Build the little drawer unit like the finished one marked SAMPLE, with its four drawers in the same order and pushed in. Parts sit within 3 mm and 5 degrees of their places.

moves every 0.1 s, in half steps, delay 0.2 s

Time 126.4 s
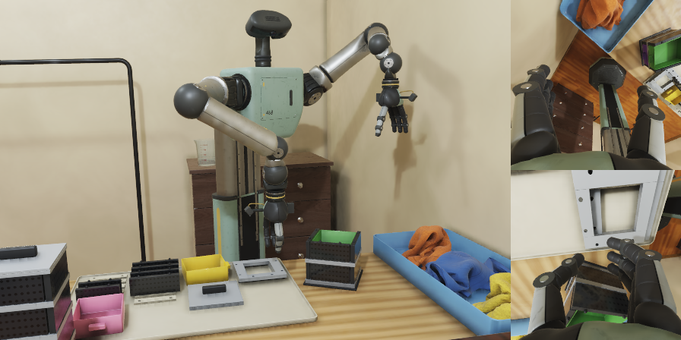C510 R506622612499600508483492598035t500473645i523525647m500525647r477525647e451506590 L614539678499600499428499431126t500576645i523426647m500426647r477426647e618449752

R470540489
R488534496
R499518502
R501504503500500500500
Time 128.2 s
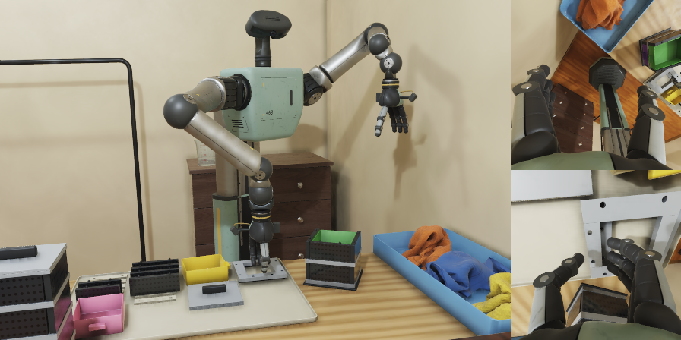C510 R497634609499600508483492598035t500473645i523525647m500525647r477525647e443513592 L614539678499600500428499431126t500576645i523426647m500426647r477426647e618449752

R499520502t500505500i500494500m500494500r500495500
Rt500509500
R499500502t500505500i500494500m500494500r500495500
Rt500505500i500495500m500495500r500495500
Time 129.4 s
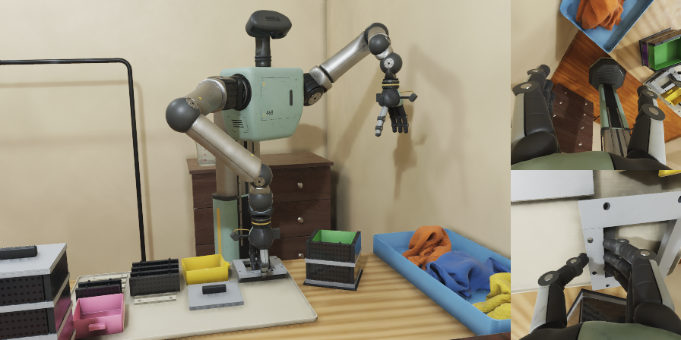C510 R497638608499600508483492598020t500481644i523518647m500519647r477519646e444515592 L614539678499600500428499431126t500576645i523426647m500426647r477426647e618449752

hold
hold
hold
hold
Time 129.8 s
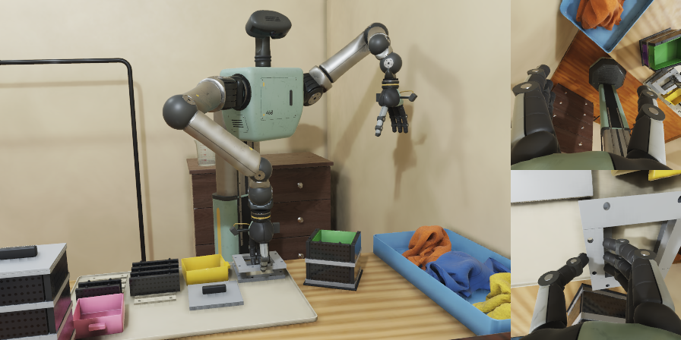C510 R497635608499600508483492598020t500480644i523518647m500518647r477519646e442513593 L614539678499600500428499431126t500576645i523426647m500426647r477426647e618449752

R503480504t500519492
R508458502
R521432499
R532412498
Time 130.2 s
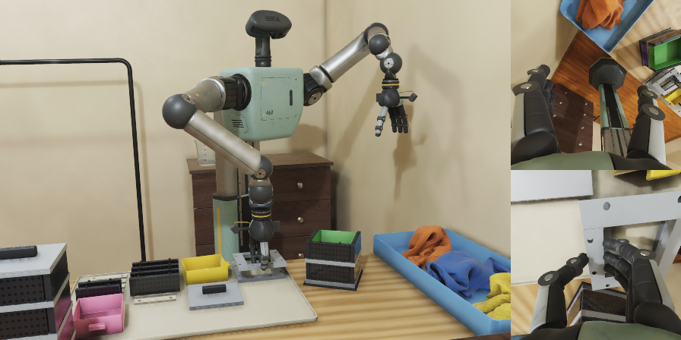C510 R497632608499600508482492598020t500480644i523518647m500518647r477519646e442513593 L614539678499600500428499431126t500576645i523426647m500426647r477426647e618449752

R541400494
R543398495
R542402496502506501500
R545410496502514501500
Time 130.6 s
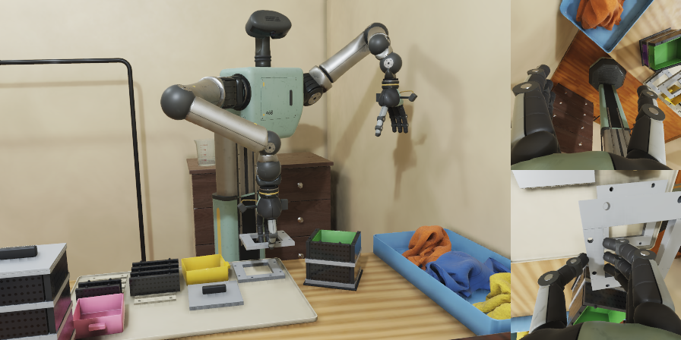C510 R505613607499600508482492598020t500480644i523518647m500518647r477519646e441506592 L614539678499600500428499431126t500576645i523426647m500426647r477426647e618449752

R558436491502522501500e546470489
R576462491504528502500e570478486
R594482487504532502500e589488487
R606496486504536500500
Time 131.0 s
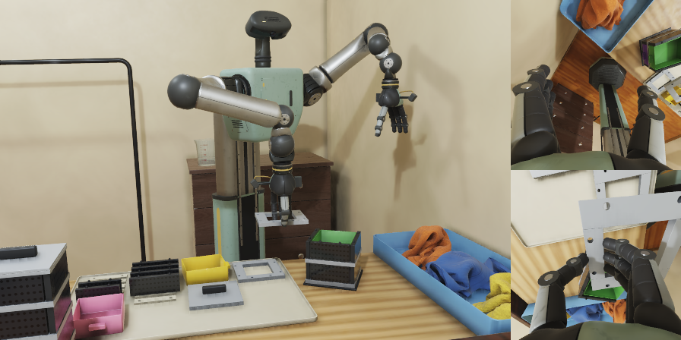C510 R516597605500600509495491599020t500480644i523518647m500518647r477519646e447499591 L614539678499600500428499431126t500576645i523426647m500426647r477426647e618449752

R606512484504536500500
R602524484503534499500
R587526487501530498500
R564526492500522500500
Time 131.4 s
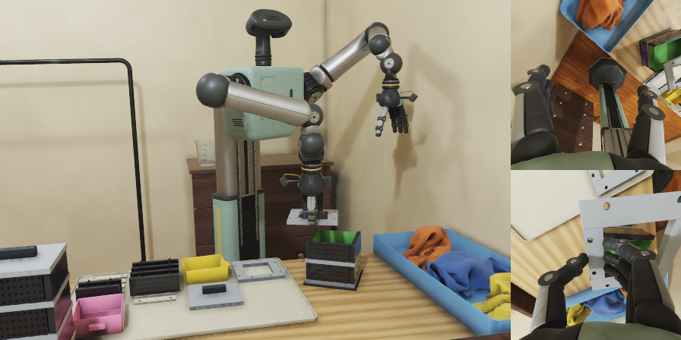C510 R539598601501599512521488597020t500480644i523518647m500518647r477519646e467499589 L615539678499600500428499431126t500576645i523426647m500426647r477426647e619449751

R538528496501512498500
R514528498
R498518499
R497504501
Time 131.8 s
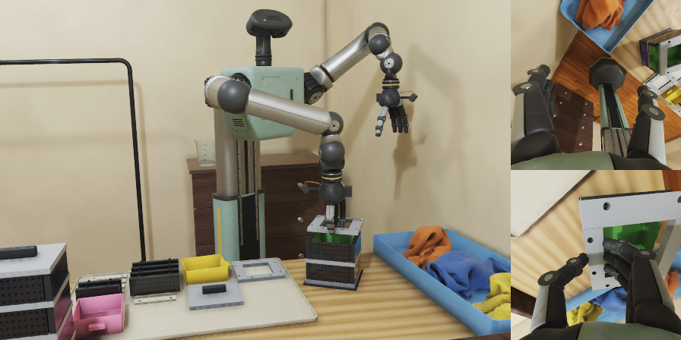C510 R551605600503599512534487593020t500480644i523518647m500518647r477519646e480504590 L615539678499600499428499431126t500576645i523426647m500426647r477426647e619449752

hold
R499498502
R499500502
R494506504
R488510505
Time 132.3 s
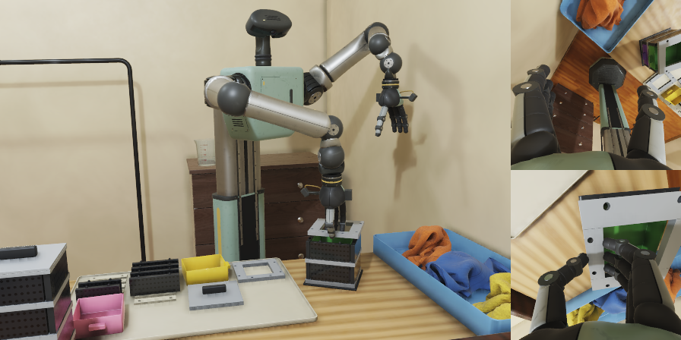C510 R551606599504599512534488593020t500480644i523518647m500518647r477519646e481505591 L614539678499600499428499431126t500576645i523426647m500426647r477426647e619449752

R487510504
R489510504501500498500
R494510504
R496512503
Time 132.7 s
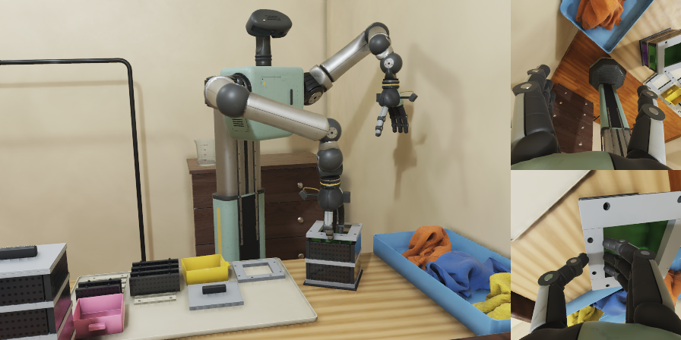C510 R550609600504599512534488593020t500480644i523518647m500518647r477519646e480506590 L615539678499600500428499431126t500576645i523426647m500426647r477426647e619449752

R499512502
R499510502
R499504502
hold
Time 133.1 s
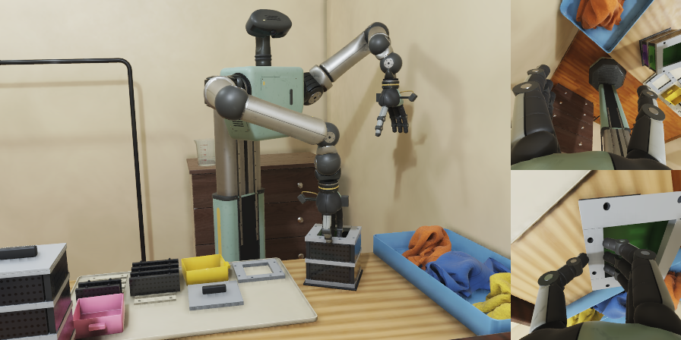C510 R549611600504599512534487593020t500480644i523518647m500518647r477519646e479508590 L614539678499600499428499431126t500576645i523426647m500426647r477426647e619449752

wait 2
Rt500510497i500494498m500493498r500494498
R497500501t500499500i500499500m500499500r500499500
Ri500501500m500501500r500501500
hold
Rt500500499i500501500m500501500r500501500
Rt500499500i500501500m500501500r500501500
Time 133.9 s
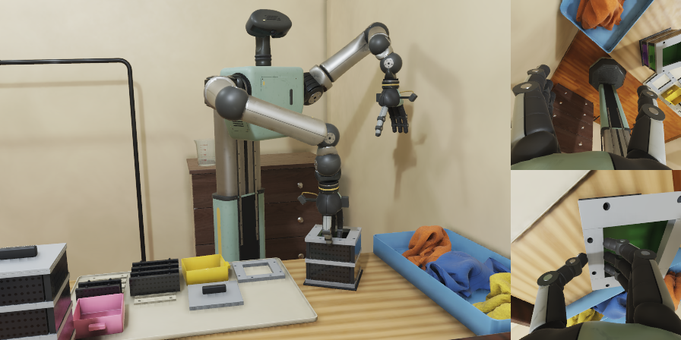C510 R549612600504599512534487593023t500479645i523519647m500519647r477520647e479508590 L615539678499600499428499431126t500576645i523426647m500426647r477426647e619449752

Rt500495500i500505500m500505500r500505500
Rt500491500i500509499m500509499r500508499
Ri500507500m500507500r500507500
R496498503t500495500m500504499r500504500
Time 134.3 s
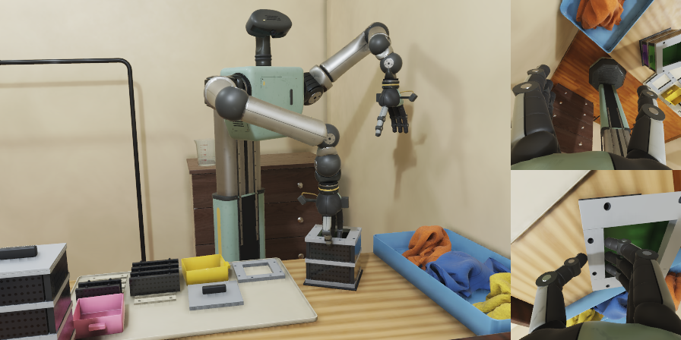C510 R549612600504599512534487593028t500477644i523522647m500522647r477523647e479508590 L615539678499600500428499431126t500576645i523426647m500426647r477426647e619449752

hold
hold
hold
R499482502t500503500i500496499m500497500r500497500e507484499
R495468502t500506500i500492499m500493500r500493500e499476497
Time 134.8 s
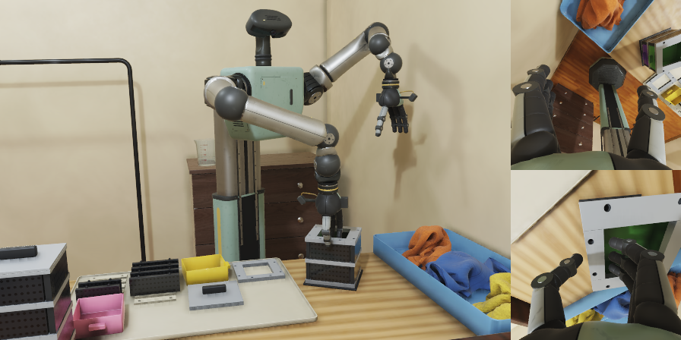C510 R549612600504599512534487593040t500470644i523528647m500528646r477528646e479508590 L614539678499600499428499431126t500576645i523426647m500426647r477426647e619449752

R478464500t500509500i500489500m500490500r500490500e478480496
R454470497t500509500i500496500m500496500r500495500
R428470493500498500500t500504500i500496500m500495500r500495500
R406474491499494502500t500504500i500497500m500497500r500497500
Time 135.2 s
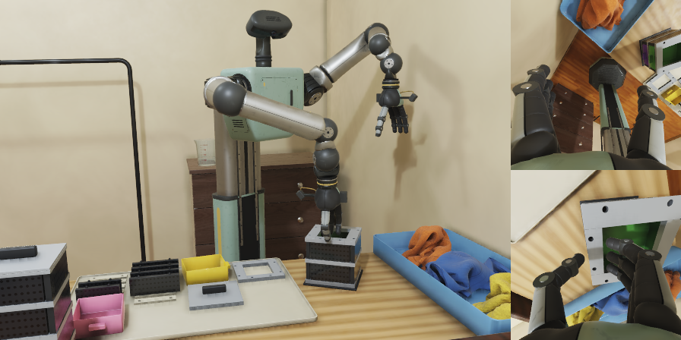C510 R548608600504599512534487593033t500473644i523524646m500524646r477524646e476504590 L615539678499600500428499431126t500576645i523426647m500426647r477426647e618449752

R395476490497490501500t500504499i500496499r500497499
R395478490497490501500t500500501i500499500m500499500r500499500
R394482492497490501500t500501500i500499500m500499500r500499500
R394488492497490501500t500507498i500496499m500496499r500496499
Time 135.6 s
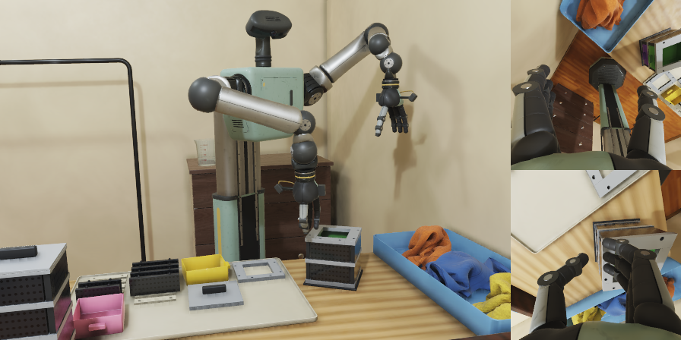C510 R532602598504599512531488594021t500480644i523518646m500518646r477518646e458501589 L614539678499600499428499431126t500576645i523426647m500426647r477426647e618449752

R393496491499490502500t500501500i500500501m500499500r500500501
R394502489499490502500t500506498i500498499m500497499r500498499
R395508490497490501500t500498502i500502501m500501501r500502501
R395514490496490503500t500498501r500501500
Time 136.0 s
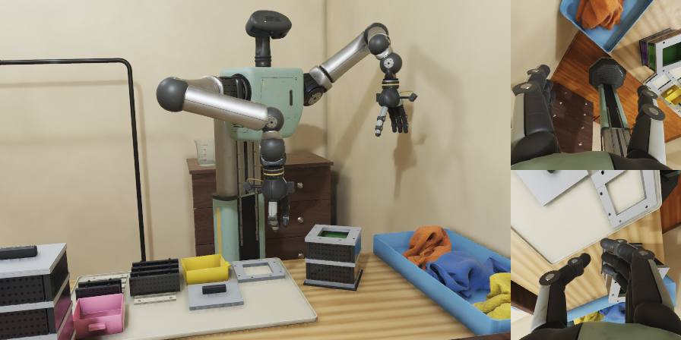C510 R509599596503599510523490597016t500483644i523516646m500516646r477516646e436501594 L614539678499600499428499431126t500576645i523426647m500426647r477426647e618449752

R394516492496490503500
R394516492497490501500m500501500
R394518492497490501500
R395518490497490501500
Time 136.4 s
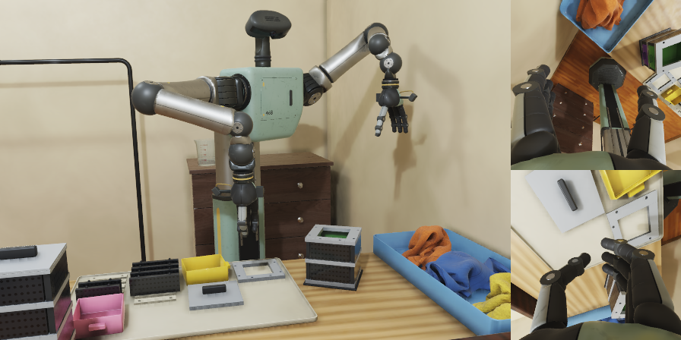C510 R483602593501600508515492598016t500483645i523517647m500517647r477517646e416503603 L614539678499600500428499431126t500576645i523426647m500426647r477426647e618449752

R395516490497490501500
R396516493497490501500e444510564
R396516493497490501500e447512565
R395516490497490501500e457512559
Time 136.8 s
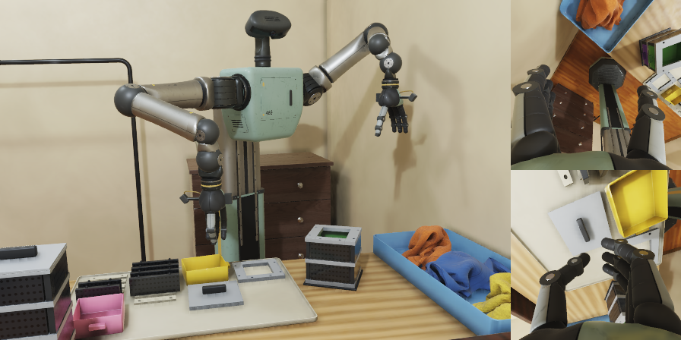C510 R460606590501600507508493599017t500482645i523517647m500517647r477517646e400504617 L614539678499600500428499431126t500576645i523426647m500426647r477426647e618449752

R397516491497490501500
R397518491497490501500
R396516493497490501500
R395516490496490500500e477498547
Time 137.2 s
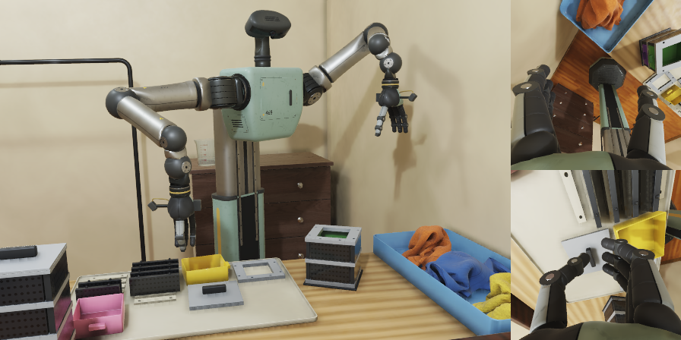C510 R437610588500600505500495600017t500482645i523517647m500517647r477517646e390506630 L614539678499600500428499431126t500576645i523426647m500426647r477426647e618449751

R394516492496490500500e481500538
R397516491496490500500e487496527
R396516493497490501500e491498518
R397516491497490501500e495500511
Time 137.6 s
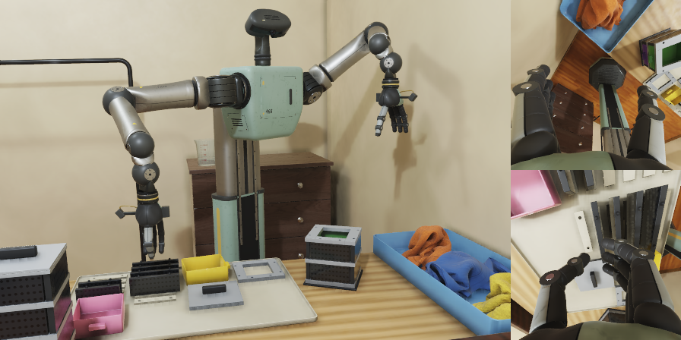C510 R415614585501600503493497600017t500482645i523517647m500517647r477517646e385506640 L614539678499600499428499431126t500576645i523426647m500426647r477426647e619449751

R396518493497490501500
R401516493496492500500
R419516493497494501500
R440518495
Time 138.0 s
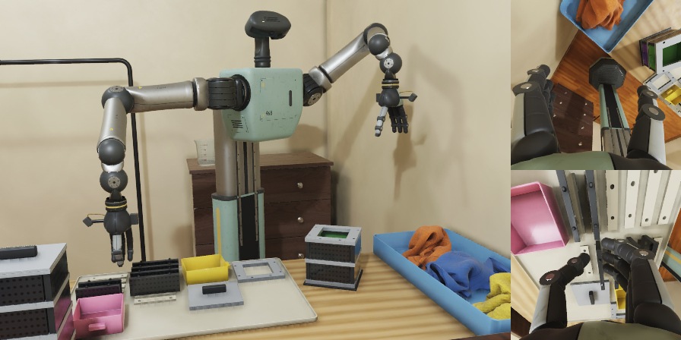C510 R392618583500600502485498599017t500482645i523517647m500517647r477517646e384505643 L614539678499600500428499431126t500576645i523426647m500426647r477426647e618450751

R466522496
R488524501
R498516504
hold
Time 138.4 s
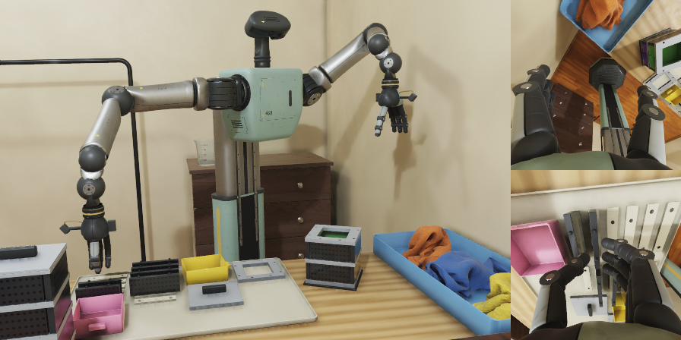C510 R378623581500600501483499598017t500482645i523517647m500517647r477517646e385505640 L614539678499600500428499431126t500576645i523426647m500426647r477426647e618449752

hold
hold
hold
hold
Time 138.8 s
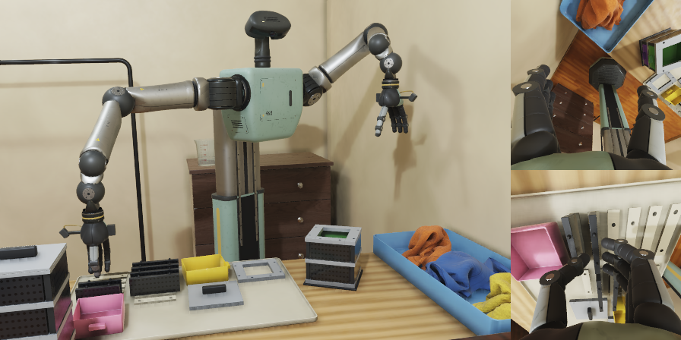C510 R378625581500600501483499598017t500482645i523517647m500517647r477517646e385506639 L614539678499600500428499431126t500576645i523426647m500426647r477426647e618449752

R502498501
R504498502
hold
hold
hold
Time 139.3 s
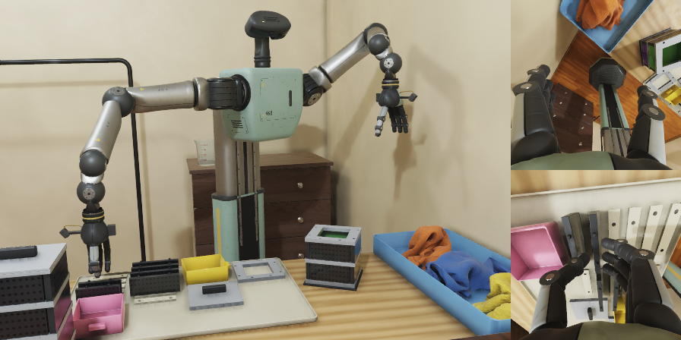C510 R378625581500600501483499598017t500482645i523517647m500517647r477517646e385506639 L614539678499600500428499431126t500576645i523426647m500426647r477426647e618449752

R501512503e504512497
R501528503
R502534501
R499530502t500501500i500498500m500498500r500499500
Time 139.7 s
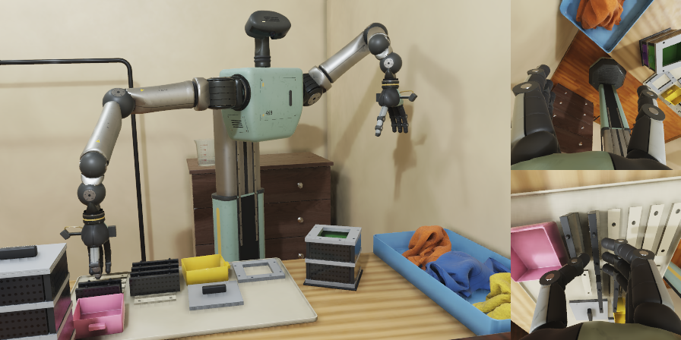C510 R378626581500600501483499598017t500482645i523517647m500517647r477517646e386507639 L614539678499600500428499431126t500576645i523426647m500426647r477426647e618449751

R502518501t500505500i500495500m500495500r500495500
R501506503
R500500504i500494500m500495500r500495500
Ri500499500m500499500r500498500
